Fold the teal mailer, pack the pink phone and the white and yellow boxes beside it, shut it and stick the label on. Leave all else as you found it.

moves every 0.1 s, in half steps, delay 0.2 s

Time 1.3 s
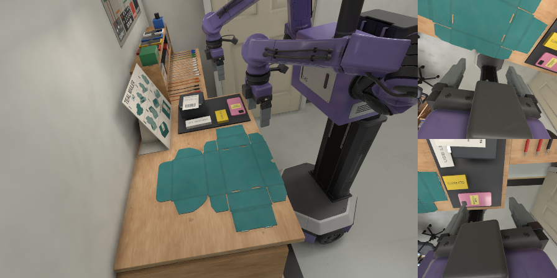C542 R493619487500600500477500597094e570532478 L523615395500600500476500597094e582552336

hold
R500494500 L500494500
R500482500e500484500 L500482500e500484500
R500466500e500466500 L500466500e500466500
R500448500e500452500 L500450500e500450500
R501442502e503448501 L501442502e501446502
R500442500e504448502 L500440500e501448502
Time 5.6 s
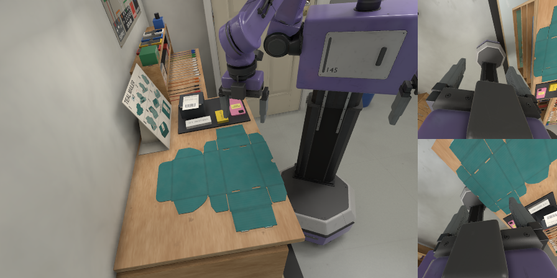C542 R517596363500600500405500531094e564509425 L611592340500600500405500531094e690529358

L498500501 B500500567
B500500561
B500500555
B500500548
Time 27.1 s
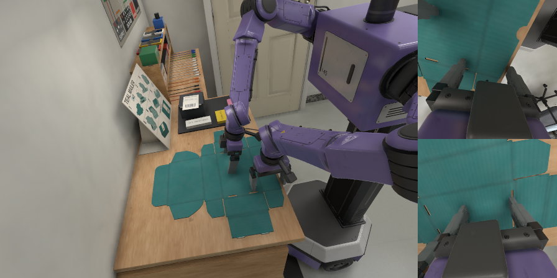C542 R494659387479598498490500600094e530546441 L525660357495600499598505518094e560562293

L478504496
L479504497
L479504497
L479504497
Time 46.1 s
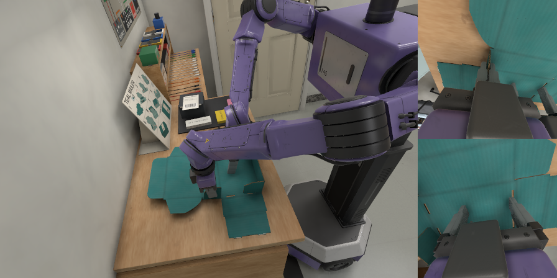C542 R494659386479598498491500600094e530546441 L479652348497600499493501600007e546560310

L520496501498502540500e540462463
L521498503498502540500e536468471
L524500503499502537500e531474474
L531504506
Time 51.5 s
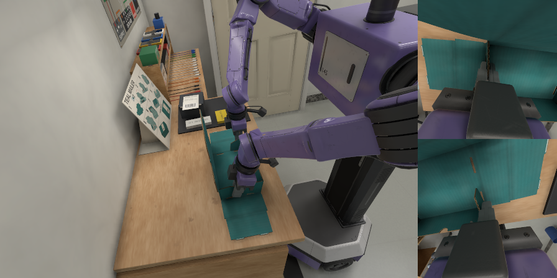C542 R506652403500600501491499600000e528541457 L497658350472596497493501600007e555553301

R527506465
R514502486
hold
hold
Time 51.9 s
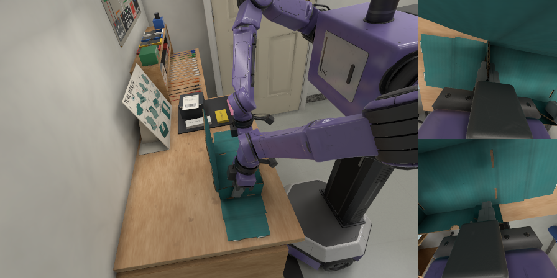C542 R511653393499600501492499600000e530540451 L497658350472596497493501600007e555553301

hold
hold
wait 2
R476502514492504503500
R459502532482508510500
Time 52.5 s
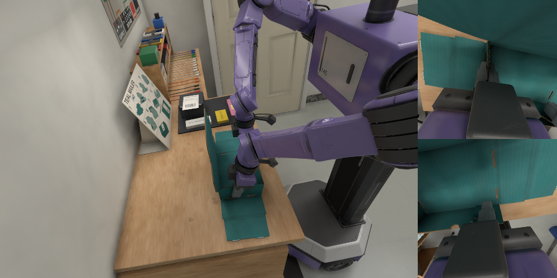C542 R511653393499600500492500600000e530540451 L497658350472596497493501600007e555553301

R460502556473508513500
R474502568466504513500e508470586
R464500579460504512500e506482612
R440500583457504512500e500506635
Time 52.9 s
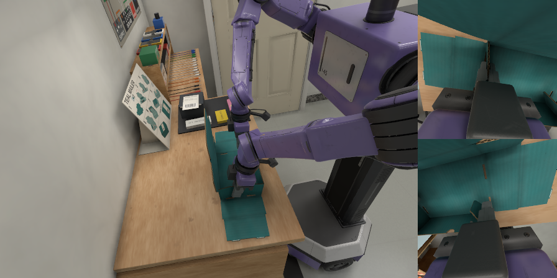C542 R506653402492599486496514599000e530536461 L497658350472596497493501600007e555553301

R419500584457506512500e497532649
R409502576458506514500e499562660
R402502554460508515500e501580641
R394504533459510518500e502596617
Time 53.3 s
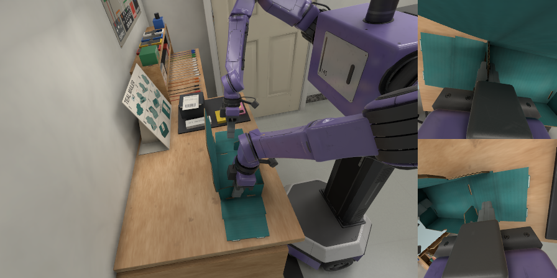C542 R494652417483590461496539592000e530540487 L497658350472596497493501600007e555553301

R388506513460514520500e500608589
R392508498462514518500e498614564
R429506463471510510500e489580519
R477504434478502503500e480540482
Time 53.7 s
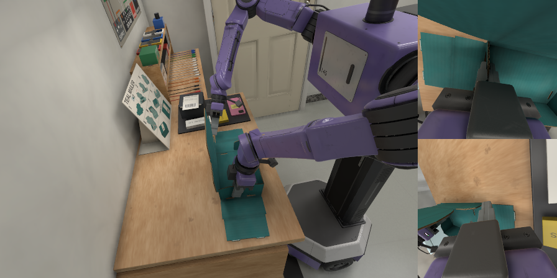C542 R474653420469574440497563578000e530559506 L497658350472596497493501600007e555553301

R529502432488494493500e486516483
R560502453497490488500e497500495
R568500476508488487500
R564502484518490490500
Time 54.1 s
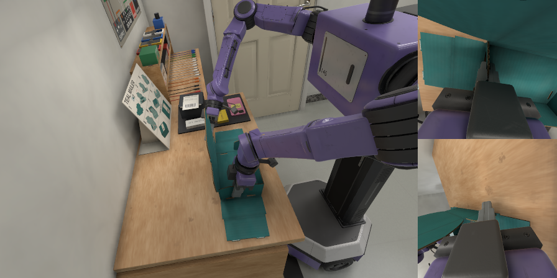C542 R478653412472570434497568573000e528565505 L497658350472596498493501600007e555553301

R554502476527494494500
R545504470534498497500
R534504465539500500500
R524504464543500503500
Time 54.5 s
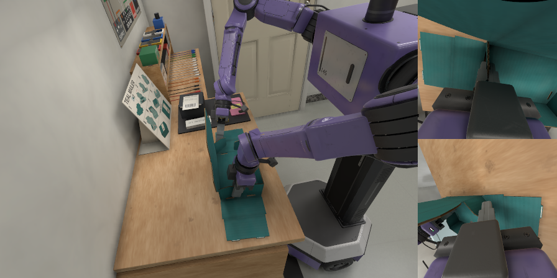C542 R488653408478579443496557582000e527547488 L497658350472596497493501600007e555553301

R517504464546502503500
R511504463547502505500
R505504461546502503500
R500502457546500503500e521506416
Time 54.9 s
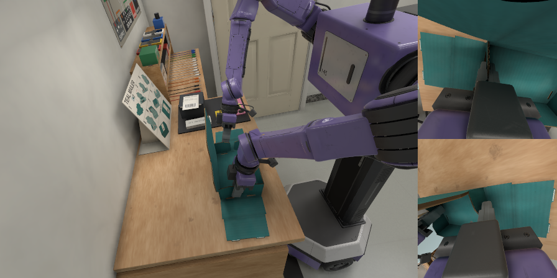C542 R493653402475592470496530595000e533533457 L497658350472596497493501600007e555553301

R493502454544500501500
R486502451542500501500
R476502451529500500500
R470502455
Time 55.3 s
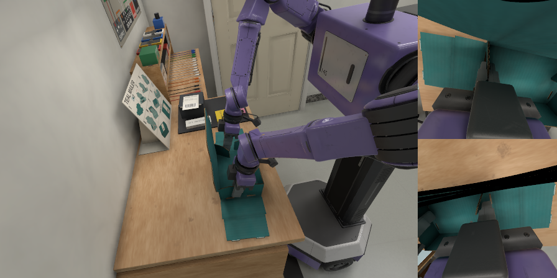C542 R492653396474596493496506600000e536536443 L497658350472596497493501600007e555553301

R475502471
hold
R494502494
hold
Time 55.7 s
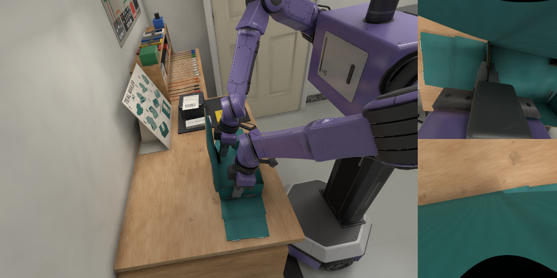C542 R489653390474597499496500600000e535540439 L497658350472596497493501600007e555553301

R495504496
hold
hold
hold
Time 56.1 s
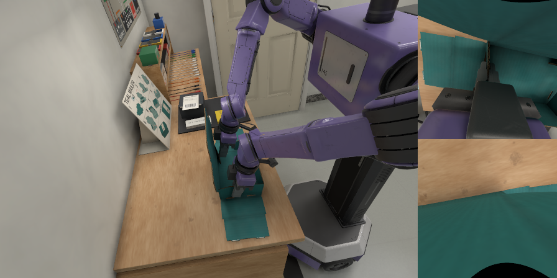C542 R488653390474596499496500600000e535540439 L497658350472596497493501600007e555553301

hold
hold
R494504499502500499500
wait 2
R496502498
R509500513501500494500
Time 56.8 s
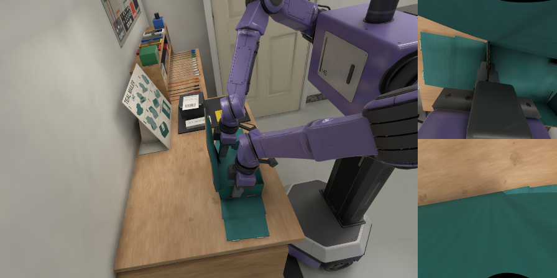C542 R488653390474597499496500600000e534540439 L497658350472596497493501600007e555553301

R526494538501500487500
R540490562501500480500
R543490575500500476500
R534494590501500473500e481486597
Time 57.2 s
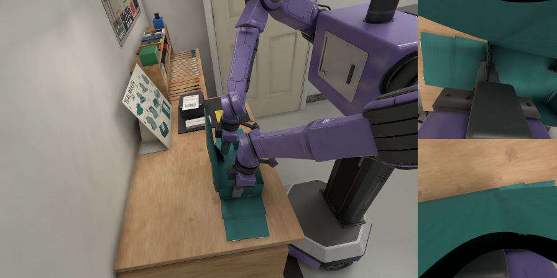C542 R494652398481598499496500600000e534537445 L497658350472596497493501600007e555553301

R518502609500500476500e479494608
R502510624503500479500e481502614
R495518631502496482500e486508611
R492532628503492486500e489518602
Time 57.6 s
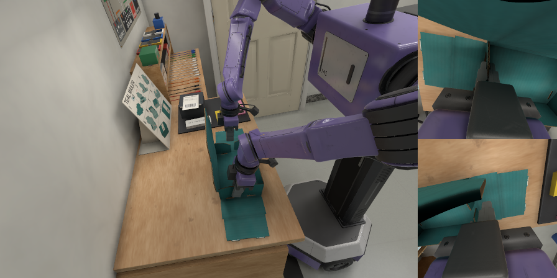C542 R497651414493600499496500600000e531535463 L497658350472596497493501600007e555553301

R492546624502486492500e491524590
R493544594502486496500
R496528551
hold
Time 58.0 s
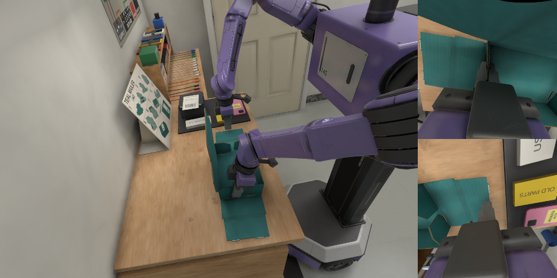C542 R497658437500600500489500599000e529539480 L497658350472596497493501600007e555553301

hold
hold
hold
hold
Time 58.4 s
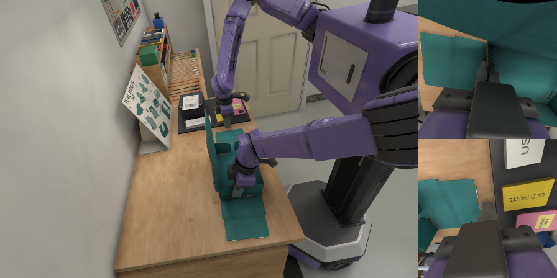C542 R497659439500600500487500599000e529539481 L497658350472596497493501600007e555553301

R491504497
hold
R492504496
R495502496
hold
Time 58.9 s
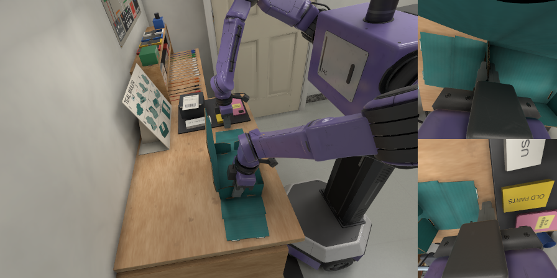C542 R496659439500600500487500599000e529540480 L497658350472596497493501600007e555553301

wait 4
R497510495
R496518493
R496520493
R496514493
R495508489
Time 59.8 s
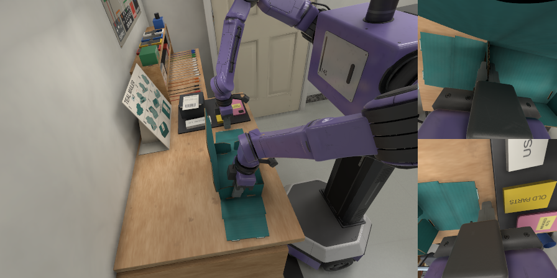C542 R496661438500600500487500599000e528541479 L497658350472596497493501600007e555553301

R496508483
R497508478
R498508475
R497508478
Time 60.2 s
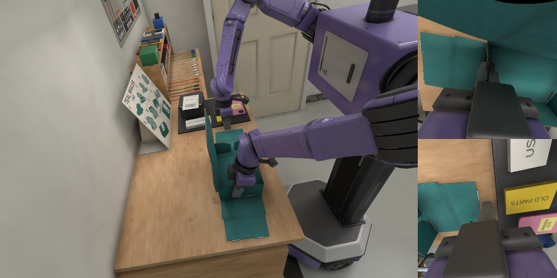C542 R496661437500600501487499599000e528541478 L497658350472596497493501600007e555553301

R496508483498500501500
R495504486497500507500
R494500487496500512500
R494498487497500521500
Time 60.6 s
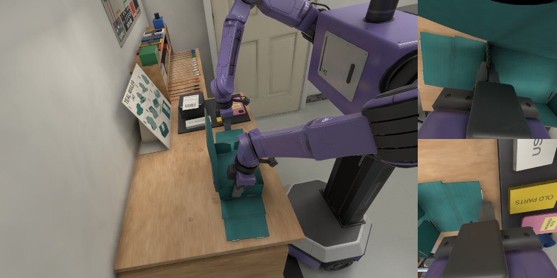C542 R496661436499600501487499599000e528540476 L497658350472596497493501600007e555553301

R495496486497500528500e527456441
R494494484495504532500e541448403
R497494485491510530500e554450372
R498492487485520520500
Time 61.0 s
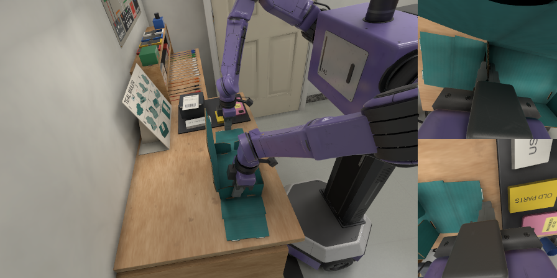C542 R496660436485599501488497599000e532533466 L497658350472596497493501600007e555553301

R500490486476524507500
R499490484468514492500
R497492481464500483500e460530684
R495494472463490477500e456566725
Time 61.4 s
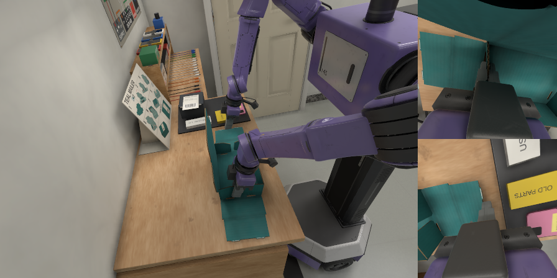C542 R496658435474596494500506600000e537528457 L497658350472596497493501600007e555553301

R495496460461486478500e470596706
R494496448461488478500
R494498441464490479500
R494500441468492481500 L503526501503504498508
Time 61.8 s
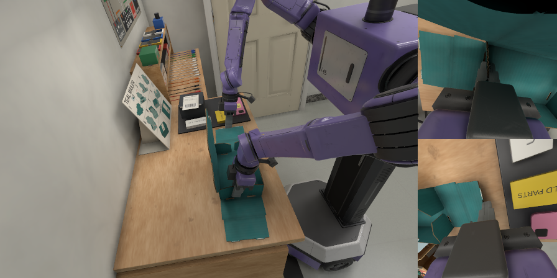C542 R497657432488595473497527596000e532541493 L497658350472596497492501600008e555553301

R496500445472492483500
R495490453481494489500 L505522511506508494508
R496476459 L504518509506506494508
R499460469494498499500 L504518507504504495500
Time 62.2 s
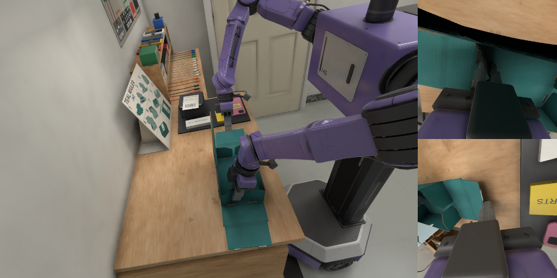C542 R497656424500590456496544590000e530555504 L497659348470595496491501600013e555554301

R502452470497500499500
R501456466500500500500 L503518508
R500462464504500499515 L502518506
R499472462507500500500e494476466
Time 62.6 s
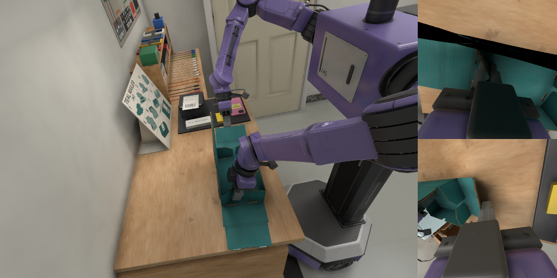C542 R497649419502589454496546588000e531551502 L497659349471596497492501600013e555554301

R500480457507500500522
R499494455509500499500
R499498455512500499517 L502518503
R500502454513500501500
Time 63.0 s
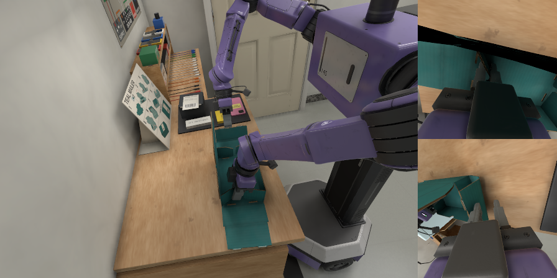C542 R497643412501591458496542590035e530546495 L497659349472596497492501600013e555554301

R499506452516500502504
R500512454520500501500
R500516457522498500500
R498514472517498500500
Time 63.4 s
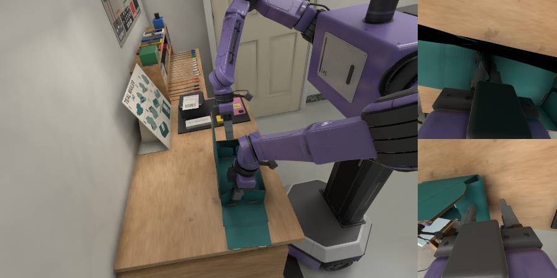C542 R498644404501594465496535594056e527543481 L497659349472596497493501600013e555554301

R498510487
hold
R498504501500500500497
hold
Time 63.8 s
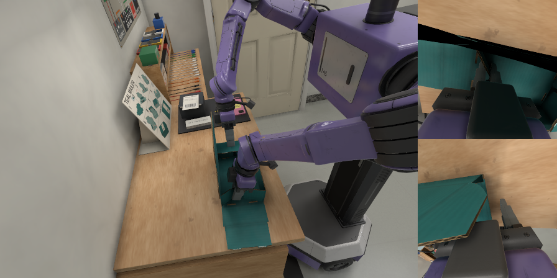C542 R498645399501597474496526596056e527542473 L497659349471596497493501600013e555554301

hold
hold
hold
hold
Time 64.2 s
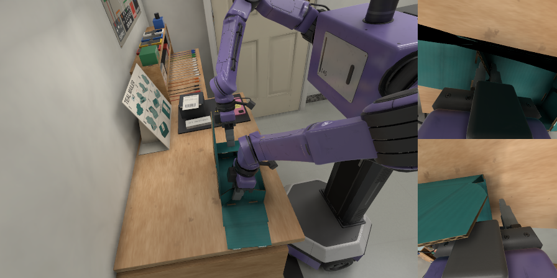C542 R498645399500597474496526596053e527541473 L497659349472596497493501600013e555554301

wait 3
R501504490502500499500 L502518503501502497490
R505504479502502499500
R509502470
R508502468500504500500 L501516502503504498494
R503502476 L496508498504504499494
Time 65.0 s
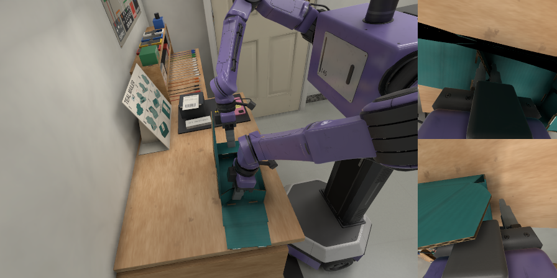C542 R499645397501597474496526597053e527541470 L497659349472596496492502600012e555553302

L493498497503502501513
L492496498
hold
hold
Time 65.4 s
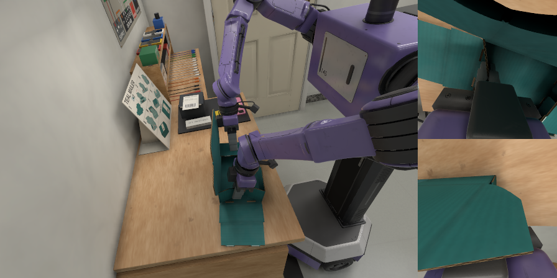C542 R500645393500597474498526597053e527541468 L497659349472596497492501600023e555553302

L501492497500504500500
L510460483499512496500
L518424469496524491500e554472459
Re496506505 L523408463497532488500
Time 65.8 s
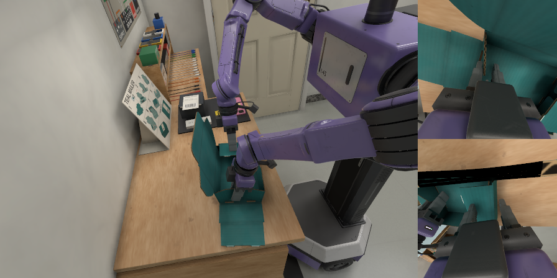C542 R499645393500597474498526597053e527541468 L496658349472596497494501600024e557552300

L522418468495538486503
L514446478495540489500
L507470488494542492507
L503488493494544492500
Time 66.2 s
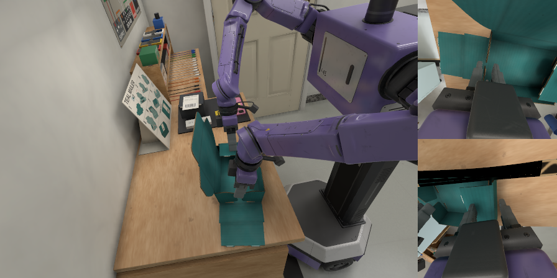C542 R499645393500597474498526597053e527542469 L500642342479598501517503599027e567549293

L501494497496544493506
L502496499496544493500
L502498499494544494507e498514494
L500498500494544494500
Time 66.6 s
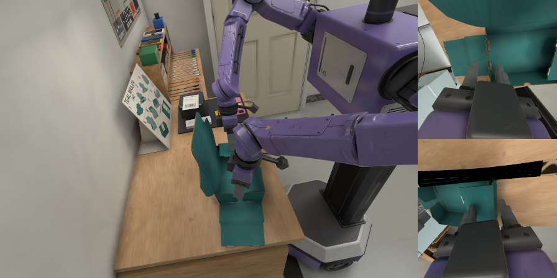C542 R499645393500597474498526597053e527542469 L501640341483599503540504592040e568550291

L500500500496544493507
L499500498497544495500
L499500498497544495507
L502498499495544496500
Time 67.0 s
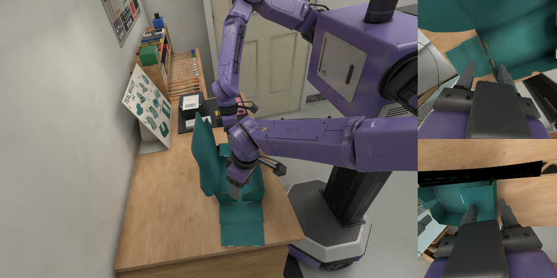C542 R499645393500597474498526597053e527541469 L501640341488599504566505575054e567552291

L500498500494542494506
L500500500494542494500e493512500
L500500500496544493507
L502500499496544493500
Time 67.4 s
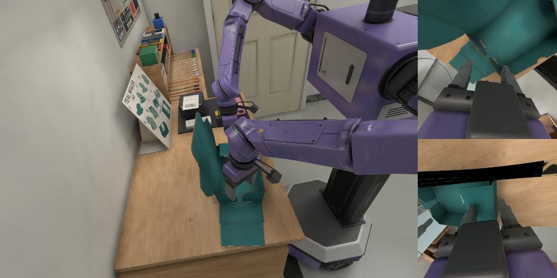C542 R499645393500597474498526597053e527541469 L501639341492600503582505557067e566553291

L501500497497544495507
L500500500497544495500
L500500500497544495507
L500500500494544494500
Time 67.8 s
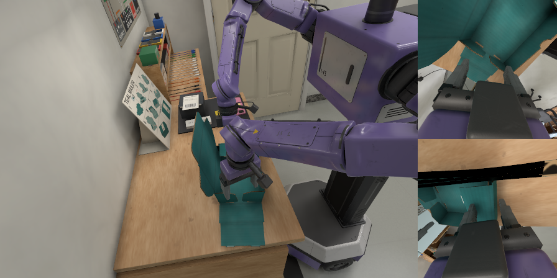C542 R499645393500597474498526597053e527541469 L501639341496600503595503532081e565555291

L500502500495540496507
L500514500498528497500e491516501
L500528500
L500536500
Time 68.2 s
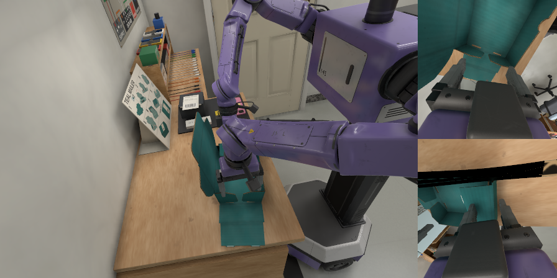C542 R499645393500597474498526597053e527541469 L501639341500600500600500505094e563556292

L500532500
L500526500
L500522500500500500485
L502524499499500498500
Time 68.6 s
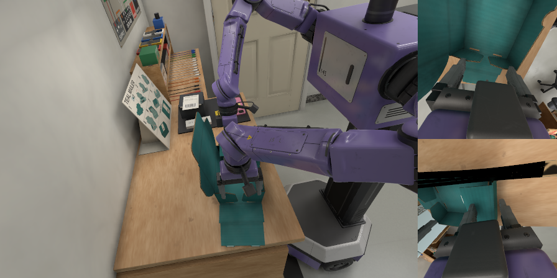C542 R499645393500597474498526597053e527541468 L501644341500600500600500502094e562558292

L501524497499500498484
L501526497
L499524496499500498486
hold
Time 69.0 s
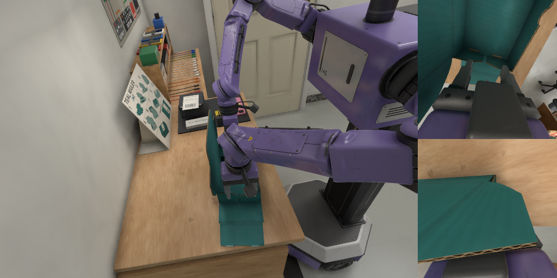C542 R500645394500597474498526597053e527541468 L501646341500600500600500502062e562559293

L494502499500500500508
hold
hold
hold
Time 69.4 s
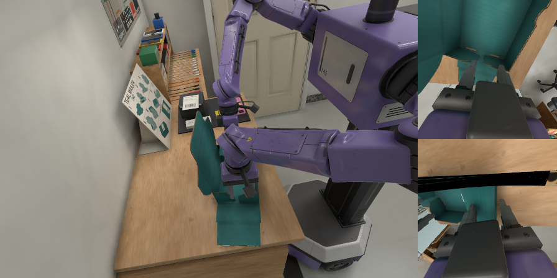C542 R500645393500597474498526597053e527542468 L501645341501600500600499502057e561558293

hold
hold
hold
hold
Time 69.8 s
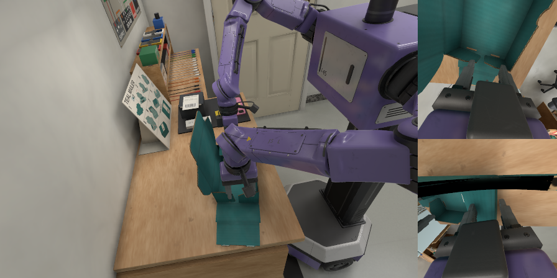C542 R499645393500597474498526597053e527541468 L501645341500600500600500502057e561558293

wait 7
L500494500
L497484499500502500500
L486484505500512500500
L476488511498524501531
L479496512498522501500
hold
